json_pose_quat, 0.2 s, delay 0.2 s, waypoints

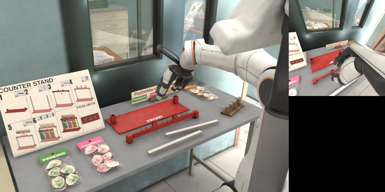R 589 -98 240, 31 33 -89, 70 -71 -2, 36, tips 22 37 177, 34 93 178, 9 95 178, -14 57 94, -30 55 84. Base. Camera -245 520 722, 76 -49 -43, -55 -84 -1
{"arm": {"position": [0.589, -0.098, 0.240], "rotation": [0.098, -0.900, -0.368, -0.214], "gripper": 0.036, "thumb": [0.022, 0.037, 0.177], "index": [0.034, 0.093, 0.178], "middle": [0.009, 0.095, 0.178], "ring": [-0.014, 0.057, 0.094], "little": [-0.030, 0.055, 0.084]}, "base": [0.000, 0.000, 0.000]}

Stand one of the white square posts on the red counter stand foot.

{"arm": {"position": [0.576, -0.112, 0.198], "rotation": [0.070, -0.861, -0.478, -0.156], "gripper": 0.023, "thumb": [0.023, 0.048, 0.174], "index": [0.033, 0.086, 0.177], "middle": [0.009, 0.088, 0.177], "ring": [-0.014, 0.057, 0.092], "little": [-0.030, 0.056, 0.083]}}
